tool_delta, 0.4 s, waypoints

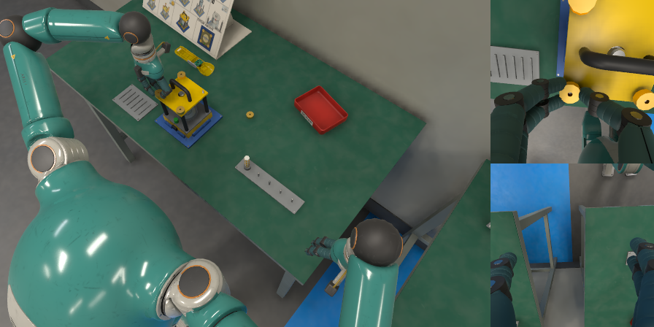R 184 764 138, 0 100 1, -76 -1 65, 126, tips 0 -75 146, 12 74 147, -12 74 147. L -272 816 655, 0 100 0, 79 0 -61, 14, tips 0 15 144, 12 -15 146, -12 -16 146. Base. Camera 968, -2 89 46, 100 2 0

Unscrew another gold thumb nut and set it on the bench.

R500500500i500500500 L501500500499500420487t500488495i500509497m500510497 B500500500
